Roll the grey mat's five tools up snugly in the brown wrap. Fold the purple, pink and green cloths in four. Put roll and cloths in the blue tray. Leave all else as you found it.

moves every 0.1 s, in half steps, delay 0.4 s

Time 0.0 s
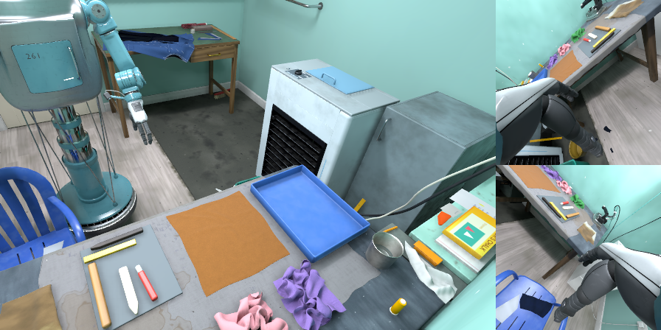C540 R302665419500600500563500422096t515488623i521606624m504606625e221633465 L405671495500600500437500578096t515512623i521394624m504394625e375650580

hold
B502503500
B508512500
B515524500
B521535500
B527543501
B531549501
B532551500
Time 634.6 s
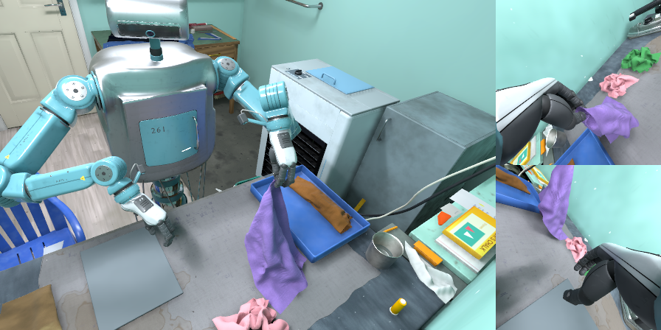C540 R454668370512599492584485448045t515517625i521577626m504577626e356638379 L532627390502600497459504591000t515455622i523445625m504445625e544629461

hold
hold
hold
hold
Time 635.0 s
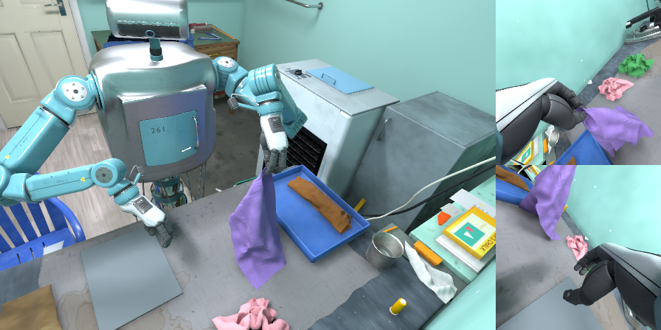C540 R453670371512599492583485446045t515517625i521577626m504577626e355639381 L525618393502600497459504591000t515455622i523445625m504445625e547620459

hold
hold
hold
hold
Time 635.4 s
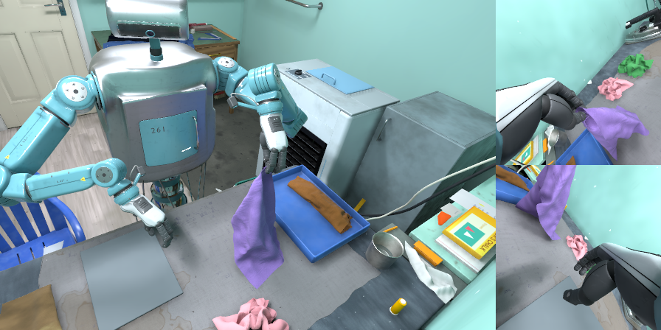C540 R453670371512599492583485446045t515517625i521577626m504577626e355639381 L525618393502600497459504591000t515455622i523445625m504445625e547620459

hold
hold
hold
hold
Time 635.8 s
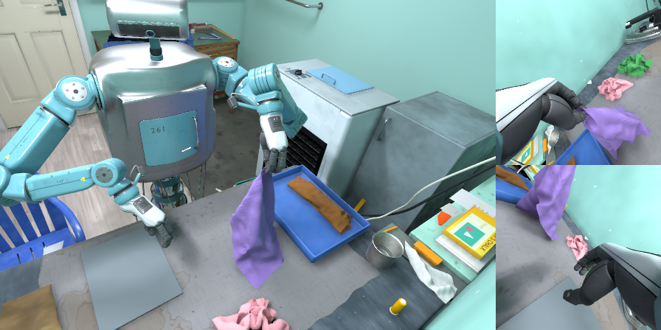C540 R453670371512599492583485446045t515517625i521577626m504577626e355639381 L525618393501600497459504591000t515455622i523445625m504445625e547620459

hold
hold
hold
hold
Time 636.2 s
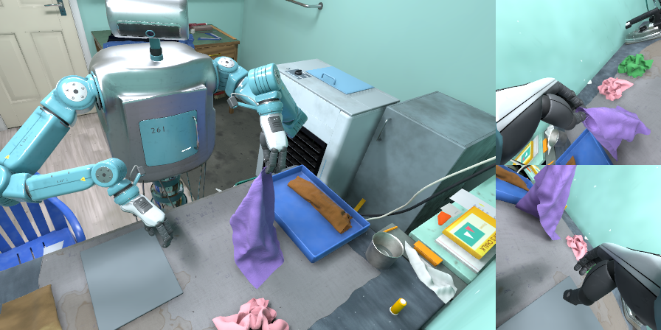C540 R453670371512599492583485446045t515517625i521577626m504577626e355639381 L525618393501600497459504591000t515455622i523445625m504445625e547620459

hold
R500498500 L500498500
R500490500e503498504 L500490500e496494500
R500476500e503492511 L499476502e493482501
R500462500e503480515 L499460502e489468503
R499452502e504470514 L499450502498500499500e487458502
R500446500e505468512 L497446501e488454500
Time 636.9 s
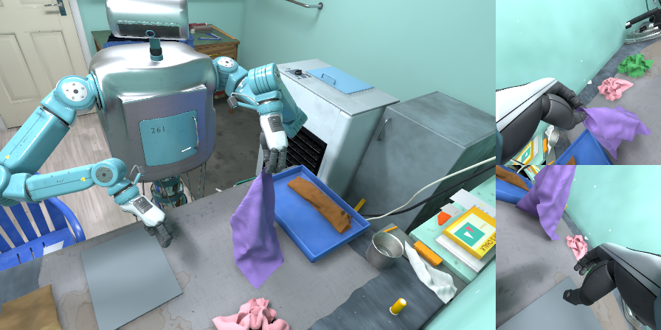C540 R453670371512599492583485446045t515517625i521577626m504577626e355639381 L525617393501600497459503591000t515455622i523445625m504445625e547620459

R500452500e503468511 L500452500e490456501
R500458500e503466511 L501458498e491458504
R500460500e501466510 L500460500e491460504
R500460500e501466510 L500460500e491460504
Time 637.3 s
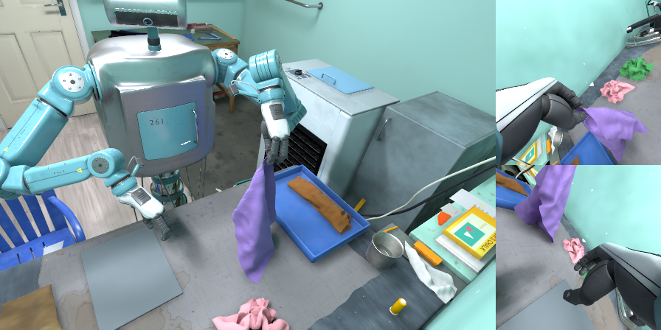C540 R453662372512599492583485446045t515517625i521577626m504577626e356635383 L525610393502600496459504591000t515455622i523445625m504445625e545614459

R500460500e501466510 L500462500e491462504
R500460500e503466511 L500460500e491460504
R500460500e503466511 L500460500e491460504
R500460500e503466511 L501458498e492460502
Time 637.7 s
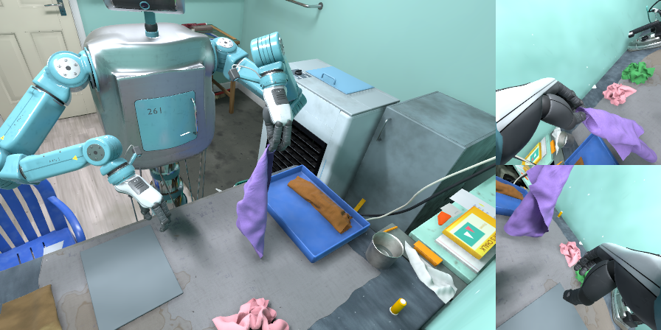C540 R453652371512599492583485446045t515517625i521577626m504577626e356628385 L525599393502600496459504591000t515455622i523445625m504445625e543604460

R500462500e503468511 L501462498e490462501
R500470500e502470513 L501470498e491468504
R501482498e502482513 L501484498e492482502
Re502498508 L500496500502500501500
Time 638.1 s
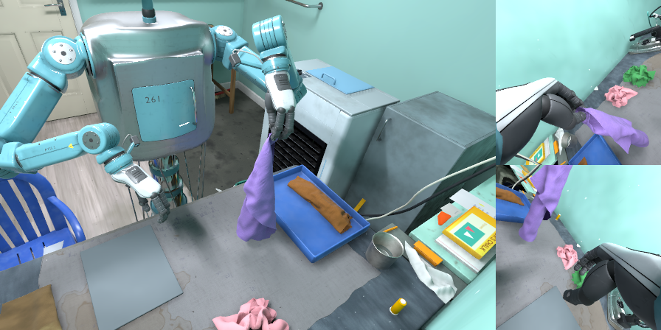C540 R453643371512599492583485446045t515517625i521577626m504577626e357621387 L525590393502600496459504591000t515455622i523445625m504445625e541596461

hold
R500500500 L501498498500500500500
R500498500500500500500
hold
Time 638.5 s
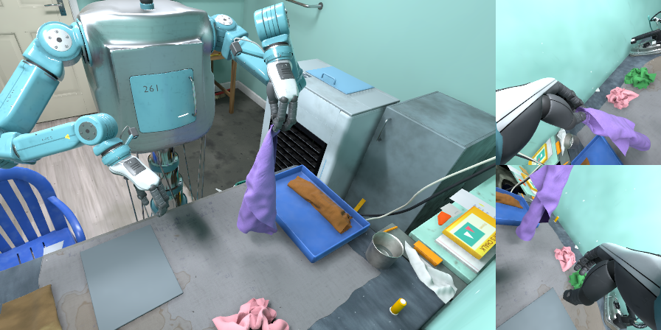C540 R453638371512599492583485446045t515517625i521577626m504577626e357615390 L525585393502600496459504591000t515455622i523445625m504445625e539590461

hold
R500510504499500497500 L497490498497498498500e503492502
R501526510497500494500 L492480493491494495500e508480502
R501536514493500492500 L489472491487492495500e513472505
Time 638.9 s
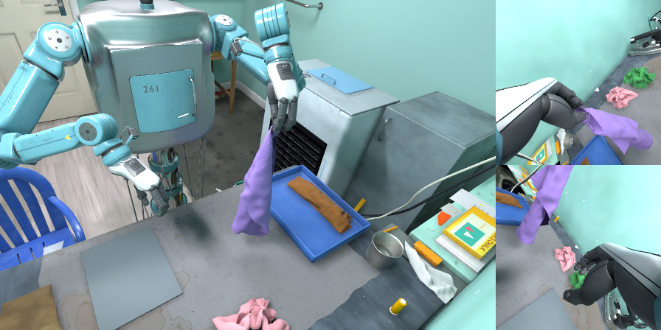C540 R453638371512599492583485446045t515517625i521577626m504577626e357615390 L525585393501600497459504591000t515455622i523445625m504445625e539590461

R500540516493500492500 L489470491485492494500e515468506
R500540516494500490500 L489470491485494494500e513466505
R501540514494500490500 L489470491486492492500e510466503
R499540513494500490500 L487470490486492492500e508464502
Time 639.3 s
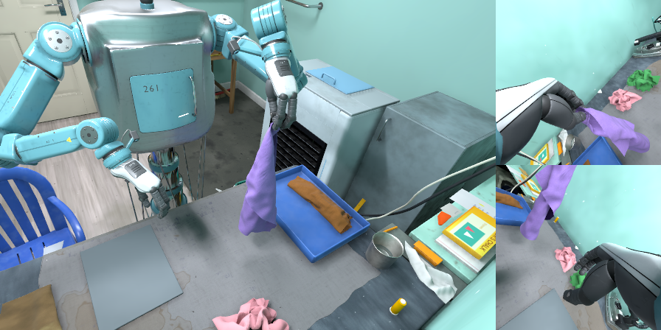C540 R454641373515598490582482446045t515517625i521577626m504577626e356616392 L524583392504600493457508590000t515455622i523445625m504445625e540588461

R500540516494500490500 L488470489486492492500e508464502
R501538514493500492500 L490472490486494492500e504472500
R502534513493500492500 L491474492488494493500
R502522508 L493482496491496495500
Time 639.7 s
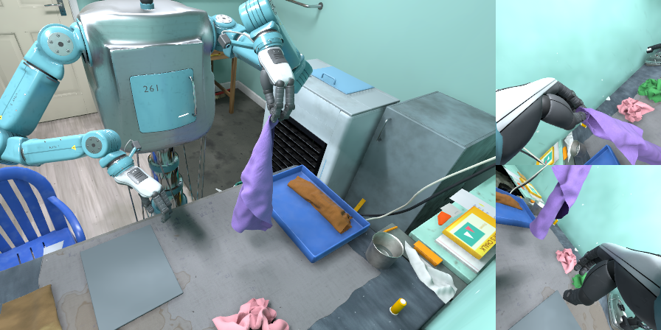C540 R454650375522597486581474447045t515517625i521577626m504577626e352621398 L522576389510598482453520586000t515455622i523445625m504445625e542581462

R500510504
L501500498
hold
hold
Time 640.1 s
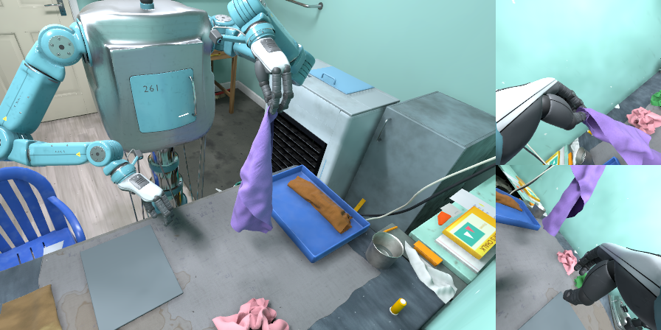C540 R454657378528594482579467449045t515517625i521577626m504577626e349625405 L520571387516595474450530581000t515455622i523445625m504445625e543575462

hold
hold
hold
hold
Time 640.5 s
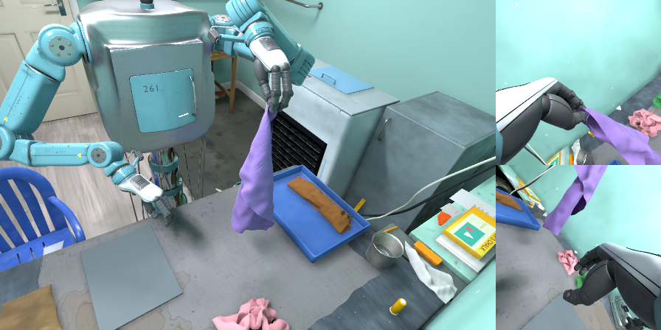C540 R454658378528594482579467449045t515517625i521577626m504577626e349625406 L520570387516595473450531581000t515455622i523445625m504445625e542575461

hold
hold
hold
hold
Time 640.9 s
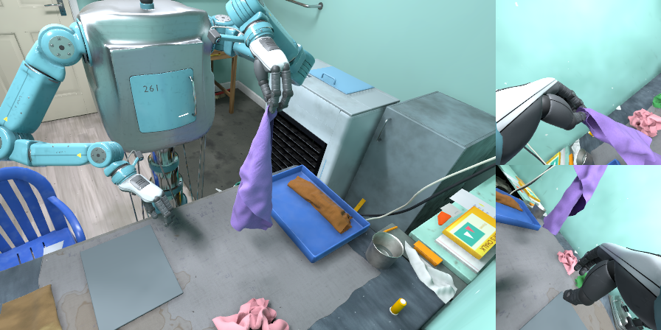C540 R454658378528594482579467449045t515517625i521577626m504577626e349625406 L520570387516595473450531581000t515455622i523445625m504445625e542575461

hold
hold
hold
hold
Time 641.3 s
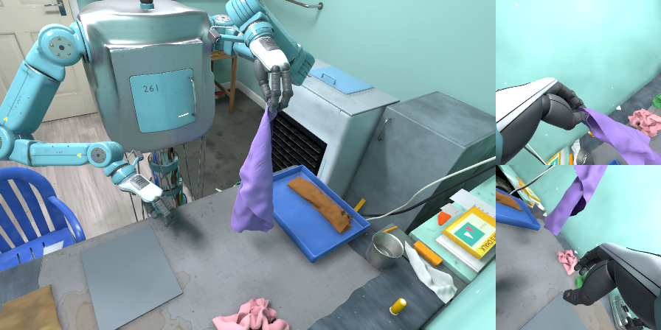C540 R454658378528594482579467449045t515517625i521577626m504577626e349625406 L520570387516595473450531581000t515455622i523445625m504445625e542575461

hold
hold
hold
hold
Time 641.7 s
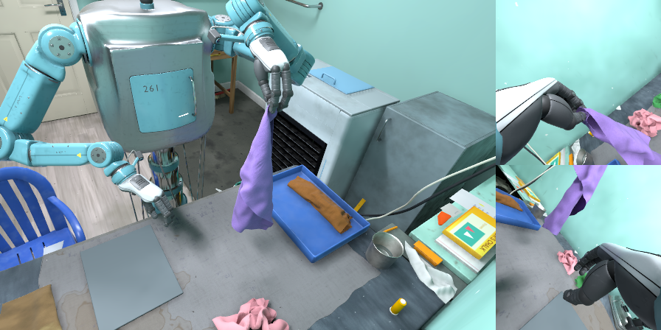C540 R454658378528594482579467449045t515517625i521577626m504577626e349625406 L520570387516595473450531581000t515455622i523445625m504445625e542575461

hold
hold
hold
hold
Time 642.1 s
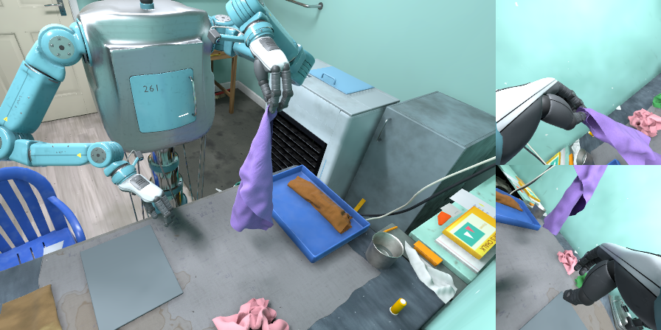C540 R454658378528594482579467449045t515517625i521577626m504577626e349625406 L520570387516595473450531581000t515455622i523445625m504445625e542575461

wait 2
R502496501495496502500t500503500i500498500m500498500 L502500501500496500500
R505492503487490502500m500499500 L503498499500494500500e502486501
R508488507481486505500t501507499i500495499m500498499 L505498498502492501500e503480502
R510486510477482508500t500503500i500497500m500497500 L507498499502488501500e502478501
R513482510474480506500t500503500i500497500m500498500 L506498501500486500500
R514480512472480505500t500509498i500493499m500496499 L505496498500488500500e500478500
R515480513472480505500t500501500i500498500m500499500 L505498498500486500500
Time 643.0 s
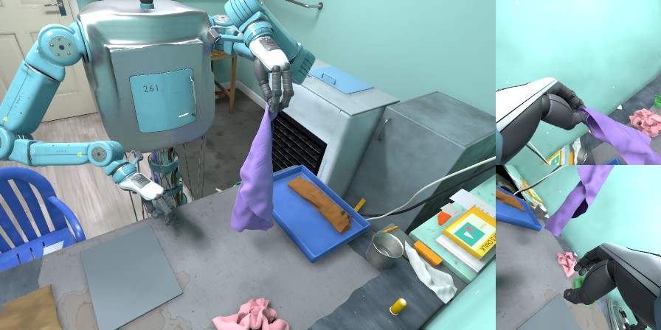C540 R455657379528593477582465454041t515519625i521575626m504576626e349625406 L520570387517595474448531579000t515455622i523445625m504445625e543574461

R517478514470480504500t500498500i500501500m500498500 L509496500500484500500e496478495
R519478515471480502500 L507498499502486501500e496482495
R521476516469482501500m500499500 L508498498502486501500e494478494
R523476520469482501500 L507498499501484503500e492476493
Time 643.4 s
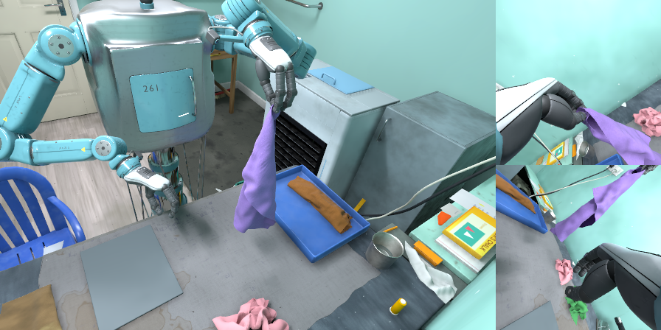C540 R458653381527589463589462474029t515527624i521569625m504572625e350624404 L522570387519595476440531574000t515455622i523445625m504445625e543569461

R525476521469482498500 L507498499501482503500
R528472520468484496500 L508498498500482500500e491474492
R529472521468486496500 L508500498502480501500e491466495
R531468522468488496500 L508500498502480501500e491466500
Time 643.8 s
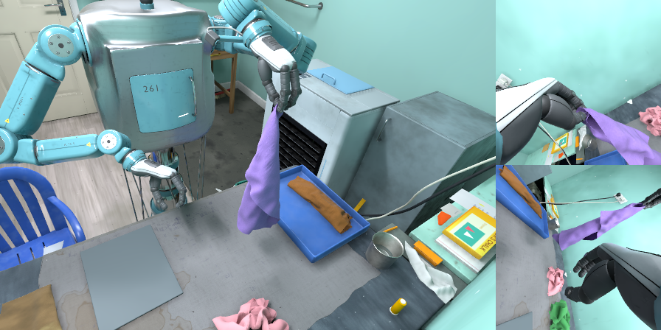C540 R462648383532580449592460495033t515523624i521571625m504571625e352624402 L524569387521596479432529567000t515455622i523445625m504445625e542565460

R534466526466490495500 L508500498501478503500e490468497
R540466527465492496500 L508500498501478503500
R544466525466492499500 L506498497501478503500e487470495
R546466524466492504500 L506500497502480501500e486464497
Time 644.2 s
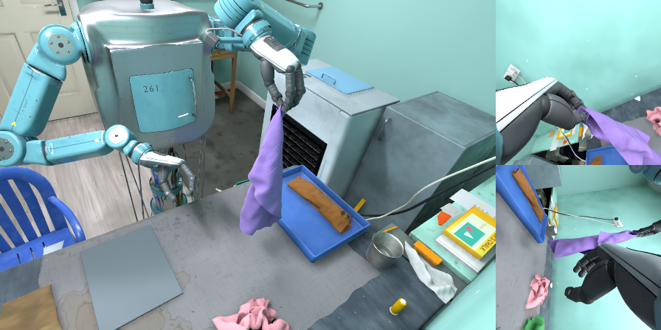C540 R468641387540565436590459515033t515523624i521571625m504571625e355626403 L525569386522596483423528557000t515455622i523445625m504445625e540560459

R547468522467494506500 L507500499501480503500e487462499
R548470520467494509500 L505502498501480503500e486474497
R549468519468494512500 L505500498501482503500e483476493
R550470517469494515500 L504502497501484503500e483476493
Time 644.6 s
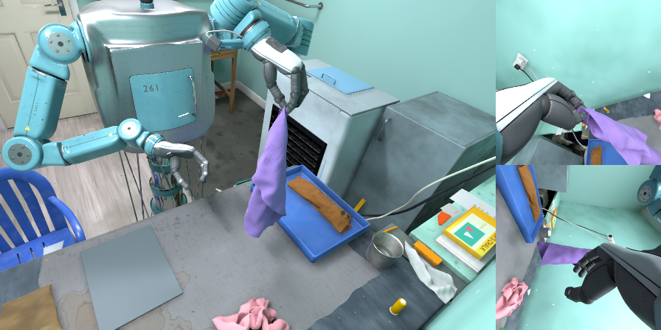C540 R477633392545547424588464530033t515523624i521571625m504571625e363630404 L527569386523596488414526544000t515455622i523445625m504445625e537554458

R550470517469492515500 L504502497501484503500e484476496
R548472516469492515500 L504502497501484503500
R548472516471494516500 L505502498501484503500e483484493
R547472515471494516500 L504502497501484503500
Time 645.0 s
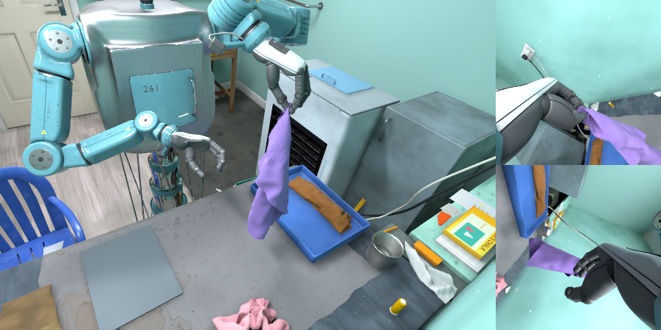C540 R487626396546531417589479541033t515523624i521571625m504571625e377631402 L528569386523597492409524532000t515455622i523445625m504446625e534547457

R544474516472494514500 L503500499501486503500e483484493
R534480512477496512500 L503500499501488503500
R525486509485496510500 L502500501499492502500
R513492505493498505500 L500502500500496500500e496494500
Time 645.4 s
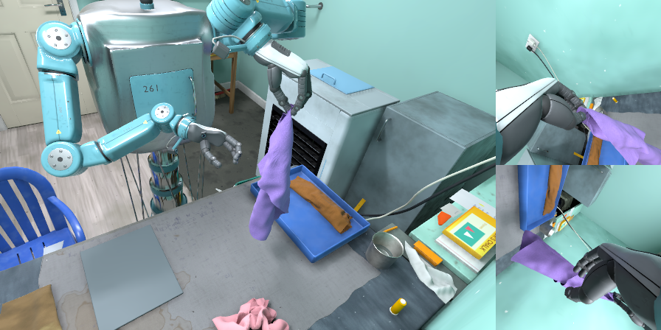C540 R497620399547518414588497547033t515523624i521571625m504571625e391628398 L529570386522597495405522523000t515455622i523445625m504446625e531543456

R506496501
hold
hold
hold
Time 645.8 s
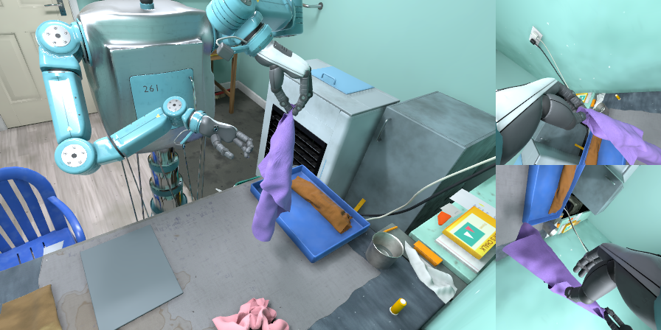C540 R505615401549508413586514549033t515523624i521572625m504571625e401624396 L530570386520598497403521514000t515455622i523445625m504446625e528542454

hold
hold
hold
hold
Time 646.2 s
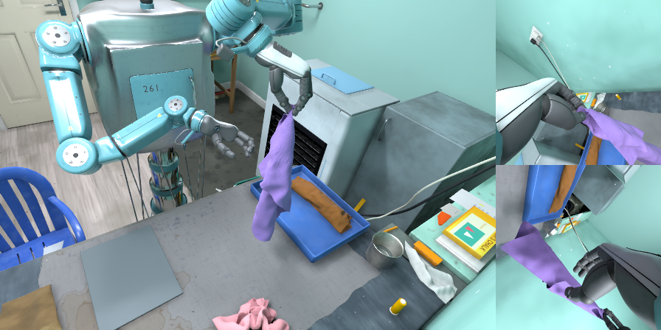C540 R505615402549507413586514549033t515523624i521572625m504571625e402624396 L530570385521598497403521514000t515455622i523445625m504446625e528541455

R513500493499502502500t500501500i500498500m500498500
R528498486499504502500t500502500m500499500
R536498481499506502500t501508499i500495499m500498500
R534498480499506502500t500501500i500499500m499500500
R528498479t500506499i500495499m500497499
R524498477500504500500t499497501i500501501m500500501
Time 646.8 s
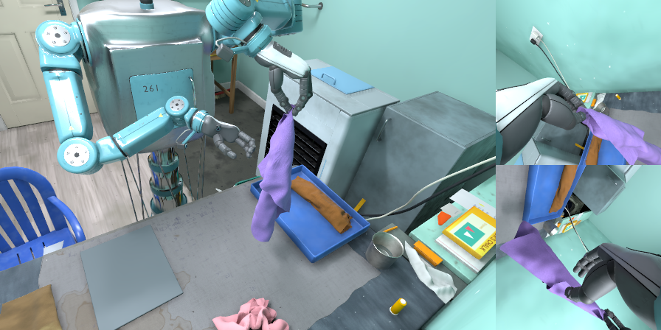C540 R507615401548507412586515548032t515523624i521571625m504570625e403623396 L529570385521598497403521514000t515455622i523445625m504446625e528541455

R520496477m500500501
R516496479
R513498482i500501500
R511500481500502500500e508486491
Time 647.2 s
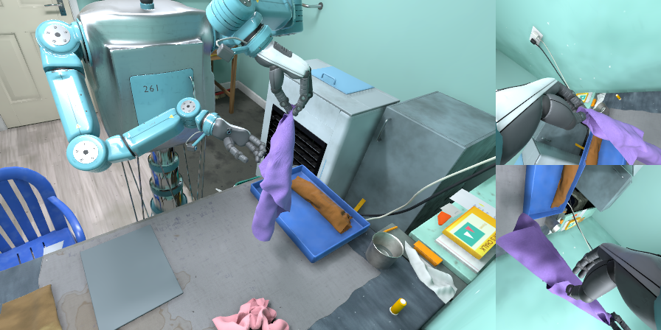C540 R513614396545507411588516545024t516528623i521566625m504568625e409622397 L530570386521598497403521514000t515455622i523445625m504446625e528541455

R514498480e509486492
R513498482
R507498488
hold
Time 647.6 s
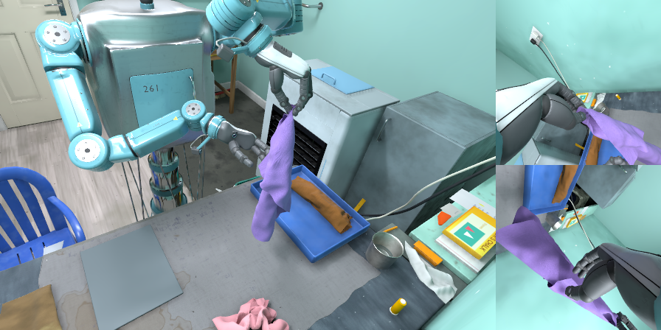C540 R517614392543507410588516544029t515525625i521569626m504569626e411620397 L530570385521598497403521514000t515455622i523445625m504446625e528541455

R500500500
hold
hold
hold
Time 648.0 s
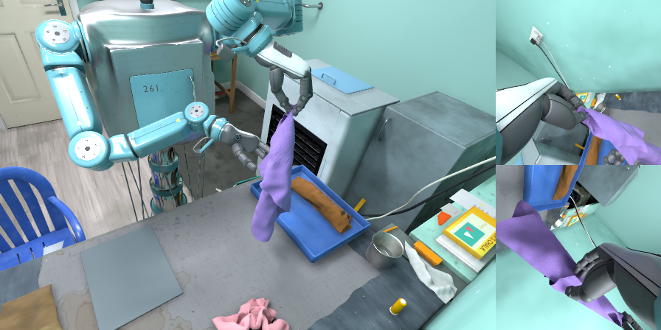C540 R519613388543507410589516543029t515525625i521569626m504569626e412618395 L530570385521598497403521514000t515455622i523445625m504446625e528541455

Rt500503499i500498499m500498499
Rt501511498i500493499m500496499
Rt500503500i500498500m500499500
Rt501509498i500495499m500497499
Rt500497501i500501500m500499500
hold
Rt499499501i500498501m500496501
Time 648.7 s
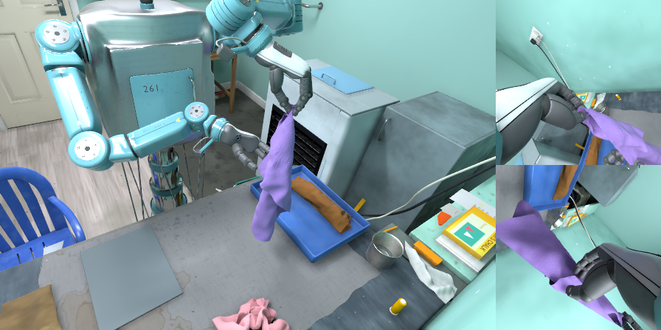C540 R519613389543507410589516543026t515526624i521568625m504568625e412618395 L530570385521598497403521514000t515455622i523445625m504446625e528541455

Rt500504499i500498500m500499500
Rt500502500i500499500m500499500
Rt500502500i500498500m500499500
Rt501509497i500493498m500495498
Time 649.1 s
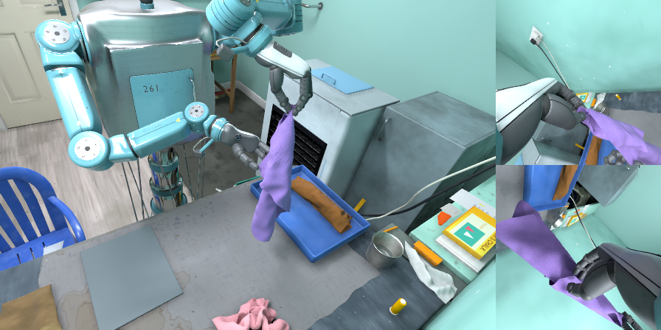C540 R519613389543507410589516543020t515530624i521565625m504565625e412618395 L530570385521598497403521514000t515455622i523445625m504446625e528541455

Rt500501500i500499500m500499500
Rt500506498i500497499m500498499
Rt499496502i500502501m500500501
R501500498t500497501m500501501
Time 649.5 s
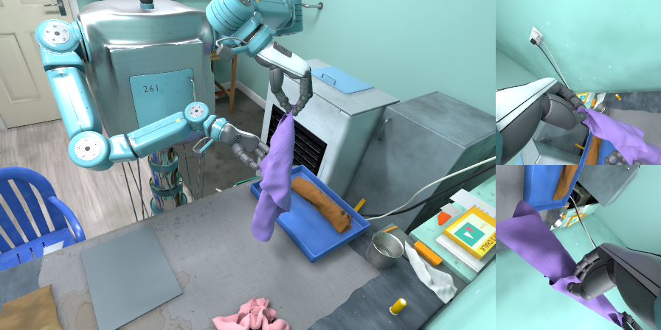C540 R519613389543507410589516543016t515532624i521563625m504563625e412618395 L530570385521598497403521514000t515455622i523445625m504446625e528541455

Rt501505499i500496499m500498500
Rt500500501i500500501m500498500
Rt500502500i500499500m500499500
Rt500509497i500495498m500496499
Rt500501500i500499500m500499500
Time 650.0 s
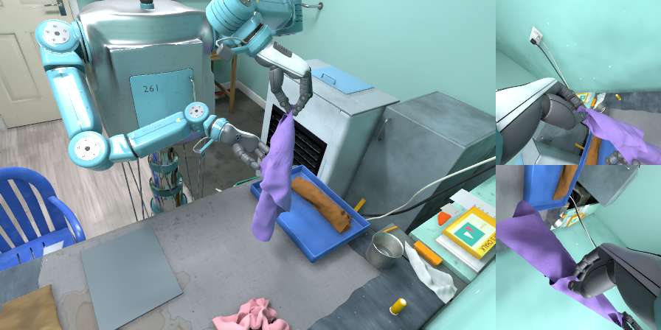C540 R519613389543507410589516543009t515536623i521559625m504561625e412618395 L530570385521598497403521514000t515455622i523445625m504446625e528541455

Rt500505498i500497499m500498499
Rt499496502i500502502m500499501
Rt500499502i500498501m500496501
Ri500498501
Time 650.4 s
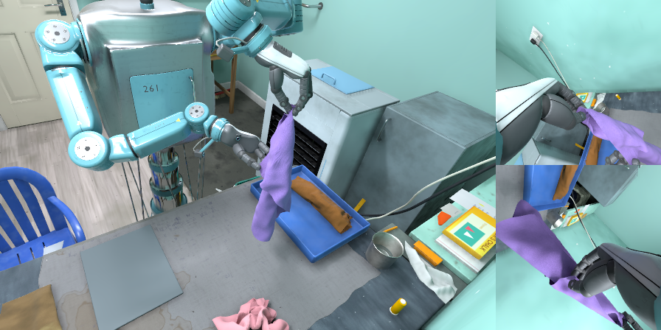C540 R519613388543507410589516543006t516537624i521558625m504559625e412618395 L530570385521598497403521514000t515455622i523445625m504446625e528541455

Rt500503501i500494500m500495500
Rt500506500i500494500m500494500
Rt500506500i500494499m500494500
Rt500507499i500494498m500495499
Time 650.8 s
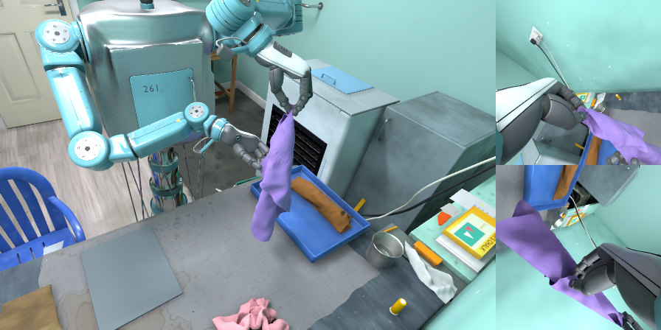C540 R519613388543507410589516543001t515539624i521556626m504555626e412618395 L530570385521598497403521514000t515455622i523445625m504446625e528541455

Rt501512496i499490497m500496498
Rt502524491i498484493m501491495
Rt503530488i497480491m501489494
hold
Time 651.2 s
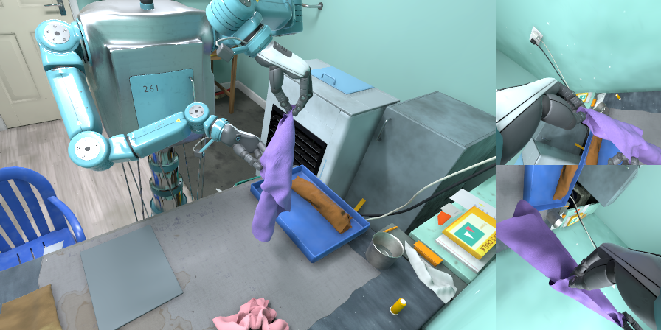C540 R519613388543507410589516543000t515540626i521553626m504551626e412618395 L530570385521598497403521514000t515455622i523445625m504446625e528541455

Rm502491495
hold
hold
Rt502528488m501491495
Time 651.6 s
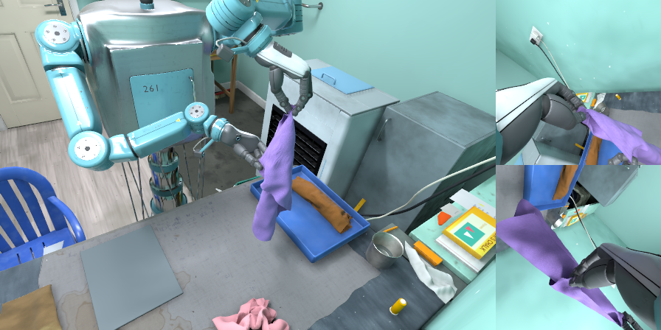C540 R519613388543507410589516543000t515543625i522550626m502548625e412618395 L530570385521598497403521514000t515455622i523445625m504446625e528541455

hold
R501500498
Rm503492496
hold
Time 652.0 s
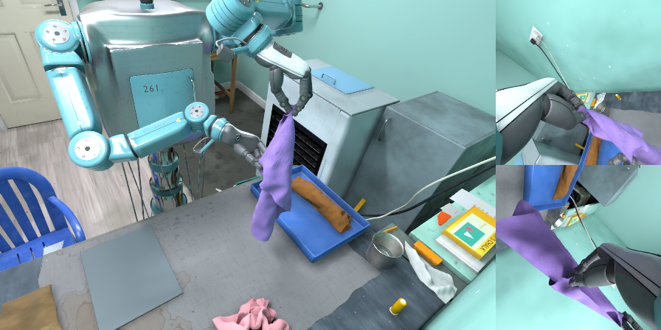C540 R519613388543507410589516543000t516543625i523550626m504548625e412618395 L530570385521598497403521514000t515455622i523445625m504446625e528541455

hold
hold
hold
hold
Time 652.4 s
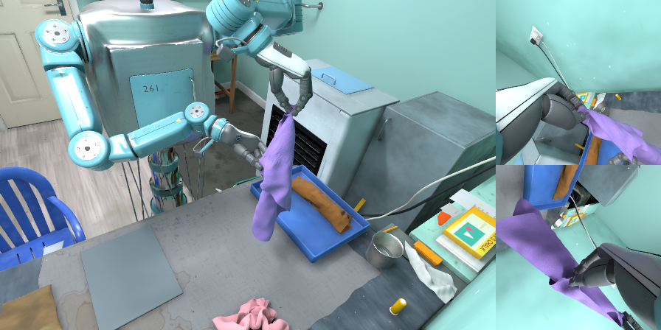C540 R519613388543507410589516543000t516544625i523550626m505548626e412617395 L530570385521598497403521514000t515455622i523445625m504446625e528541455

hold
hold
hold
hold
